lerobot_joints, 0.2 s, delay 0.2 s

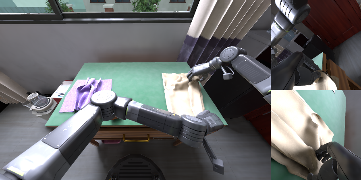R joints 90 55 -72 66 95 -72 -72, 624 -416 204, 21 -31 -93, 30 92 -24, 45, tips 15 17 124, 21 77 125, 4 77 125, -12 77 122, -28 79 110. L joints 81 -15 -92 99 26 -59 48, 313 -323 199, 23 -29 -93, -25 91 -34, 0, tips 18 -48 124, 22 -58 128, 3 -49 126, -13 -47 122, -27 -49 109. Torso joints 170. Base. Head 0 39. Camera 170 -4 631, 65 0 -76, 0 -100 0
{"right_j1.pos": 89.6, "right_j2.pos": 55.1, "right_j3.pos": -72.3, "right_j4.pos": 65.8, "right_j5.pos": 95.5, "right_j6.pos": -71.9, "right_j7.pos": -72.0, "right_grip.pos": 47, "right_thumb_x.pos": 15.3, "right_thumb_y.pos": 16.6, "right_thumb_z.pos": 124.2, "right_index_x.pos": 21.2, "right_index_y.pos": 76.9, "right_index_z.pos": 125.5, "right_middle_x.pos": 3.8, "right_middle_y.pos": 76.9, "right_middle_z.pos": 125.2, "right_ring_x.pos": -12.4, "right_ring_y.pos": 77.1, "right_ring_z.pos": 122.1, "right_little_x.pos": -27.6, "right_little_y.pos": 79.2, "right_little_z.pos": 109.5, "left_j1.pos": 81.1, "left_j2.pos": -15.0, "left_j3.pos": -91.5, "left_j4.pos": 99.2, "left_j5.pos": 25.9, "left_j6.pos": -59.0, "left_j7.pos": 48.2, "left_grip.pos": 0, "left_thumb_x.pos": 17.8, "left_thumb_y.pos": -47.7, "left_thumb_z.pos": 123.6, "left_index_x.pos": 22.2, "left_index_y.pos": -58.1, "left_index_z.pos": 127.6, "left_middle_x.pos": 2.5, "left_middle_y.pos": -49.0, "left_middle_z.pos": 126.5, "left_ring_x.pos": -12.7, "left_ring_y.pos": -47.4, "left_ring_z.pos": 121.9, "left_little_x.pos": -27.3, "left_little_y.pos": -49.2, "left_little_z.pos": 109.2, "t1.pos": 169.6, "forward.pos": 0.0, "left.pos": 0.0, "turn_left.pos": 0.0, "pan.pos": 0.0, "tilt.pos": 39.0}

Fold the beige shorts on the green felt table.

{"right_j1.pos": 94.6, "right_j2.pos": 55.0, "right_j3.pos": -71.0, "right_j4.pos": 64.7, "right_j5.pos": 95.6, "right_j6.pos": -77.3, "right_j7.pos": -69.7, "right_grip.pos": 62, "right_thumb_x.pos": 15.3, "right_thumb_y.pos": 10.5, "right_thumb_z.pos": 124.2, "right_index_x.pos": 21.2, "right_index_y.pos": 84.4, "right_index_z.pos": 125.5, "right_middle_x.pos": 3.8, "right_middle_y.pos": 84.8, "right_middle_z.pos": 125.2, "right_ring_x.pos": -12.4, "right_ring_y.pos": 85.0, "right_ring_z.pos": 121.2, "right_little_x.pos": -27.5, "right_little_y.pos": 86.0, "right_little_z.pos": 109.6, "left_j1.pos": 81.1, "left_j2.pos": -15.0, "left_j3.pos": -91.5, "left_j4.pos": 99.2, "left_j5.pos": 25.9, "left_j6.pos": -59.1, "left_j7.pos": 48.2, "left_grip.pos": 0, "left_thumb_x.pos": 22.0, "left_thumb_y.pos": -86.6, "left_thumb_z.pos": 97.0, "left_index_x.pos": 18.3, "left_index_y.pos": -25.8, "left_index_z.pos": 112.1, "left_middle_x.pos": 5.5, "left_middle_y.pos": -34.5, "left_middle_z.pos": 117.1, "left_ring_x.pos": -12.6, "left_ring_y.pos": -47.8, "left_ring_z.pos": 121.9, "left_little_x.pos": -27.3, "left_little_y.pos": -49.4, "left_little_z.pos": 109.2, "t1.pos": 169.6, "forward.pos": 0.0, "left.pos": 0.1, "turn_left.pos": 0.0, "pan.pos": 0.0, "tilt.pos": 38.9}
